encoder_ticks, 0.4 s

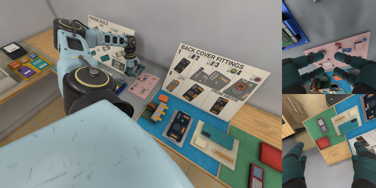R joints 106 31 -91 74 -79 101 134, 546 -163 331, 0 0 -100, 0 100 0, 112, tips 19 -66 131, 19 66 131, -19 66 131, -19 -66 131. L joints 64 92 -92 81 -66 66 -16, 349 539 61, 2 -28 -96, 100 9 -1, 18, tips 19 17 109, 19 -17 110, -19 -17 109, -19 17 109. Torso joints 737. Base. Head 58 55. Camera 93 63 624, 30 48 -82, 85 -53 0
3252,2401,1015,2894,1151,3194,3576,112,19,-66,131,19,66,131,-19,66,131,-19,-66,131,2775,3099,996,2967,1295,2793,1868,18,19,17,109,19,-17,110,-19,-17,109,-19,17,109,737,0,0,2048,2708,2674

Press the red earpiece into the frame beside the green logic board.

3253,2402,1016,2897,1152,3194,3577,112,19,-66,131,19,66,131,-19,66,131,-19,-66,131,2744,2991,991,2865,1315,2774,1804,18,19,17,109,19,-17,110,-19,-16,109,-19,17,109,737,0,0,2048,2708,2674
